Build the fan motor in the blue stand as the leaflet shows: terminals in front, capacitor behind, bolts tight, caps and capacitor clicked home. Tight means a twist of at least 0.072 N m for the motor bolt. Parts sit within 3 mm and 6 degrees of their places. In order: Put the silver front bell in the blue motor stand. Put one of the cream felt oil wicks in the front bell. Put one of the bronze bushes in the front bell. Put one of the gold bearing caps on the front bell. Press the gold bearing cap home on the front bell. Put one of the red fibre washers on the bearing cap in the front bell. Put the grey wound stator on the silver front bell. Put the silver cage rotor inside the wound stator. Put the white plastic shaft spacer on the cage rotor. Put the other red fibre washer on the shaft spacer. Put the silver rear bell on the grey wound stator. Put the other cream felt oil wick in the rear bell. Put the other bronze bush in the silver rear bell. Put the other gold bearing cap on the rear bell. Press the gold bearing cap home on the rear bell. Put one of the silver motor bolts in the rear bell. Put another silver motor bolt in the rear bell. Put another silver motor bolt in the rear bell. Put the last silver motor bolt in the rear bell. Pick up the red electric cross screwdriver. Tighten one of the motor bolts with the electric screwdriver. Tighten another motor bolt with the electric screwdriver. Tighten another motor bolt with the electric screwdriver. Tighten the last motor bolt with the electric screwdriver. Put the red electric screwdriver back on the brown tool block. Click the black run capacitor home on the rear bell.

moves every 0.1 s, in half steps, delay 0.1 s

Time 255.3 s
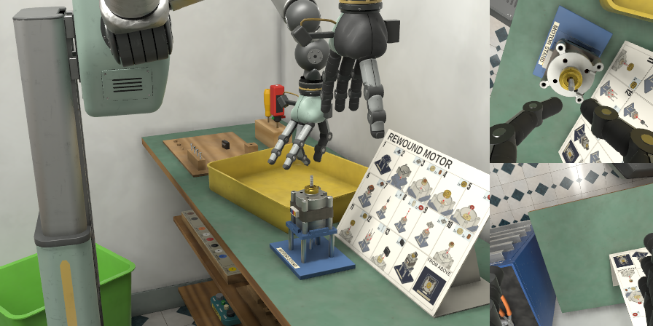C519 R539555480499600500479500598126t500425645i523574647m500574647r477574647e464471481 L535611600500600502576499565016t500518645i523398629m500484647r477397629e511507662

R498458503e507458500 L497458501e500460496
R496456502e507458500 L497458501e500460496
R495456501e504460500 L496456502e499460497
R495460501e506462501 L496460502e499462497
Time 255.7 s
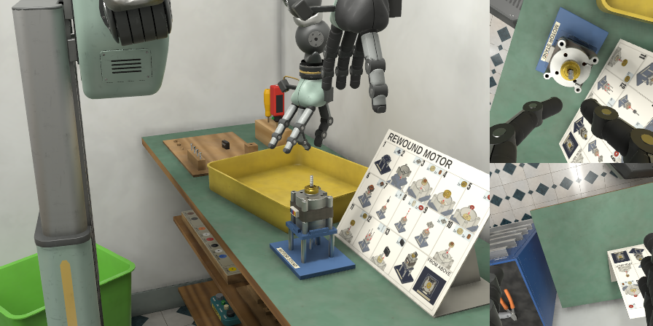C519 R539546480499600500480500598126t500425645i523574647m500574647r477574647e464462481 L535602600500600502576499565016t500518645i523398629m500484647r477397629e511498662

R496460502e507462500 L497462501e502464497
R498470503e508466495 L497470501e503468495
R499484502e508480495 L497484501e503482495
R497496501
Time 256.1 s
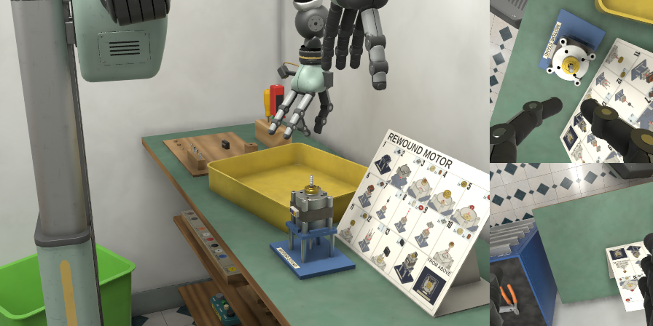C519 R539540480499600500480500598126t500425645i523574647m500574647r477574647e464455480 L535596600500600501576499565016t500518645i523398629m500484647r477397629e511492661

hold
L498496503
hold
hold
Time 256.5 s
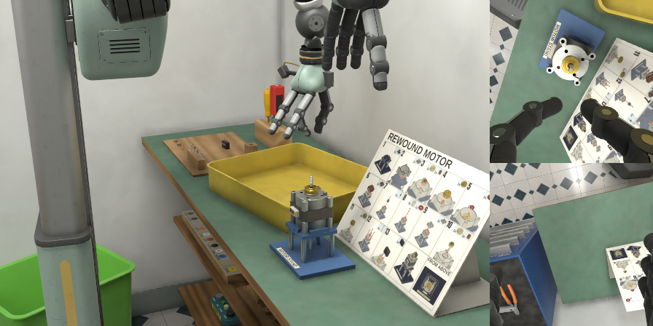C519 R539541480499600500480500598126t500425645i523574647m500574647r477574647e464455480 L535596600500600502576499565016t500518645i523398629m500484647r477397629e511492661

L489502515
L482510531500502500500
L475518555
L464524576497502501500
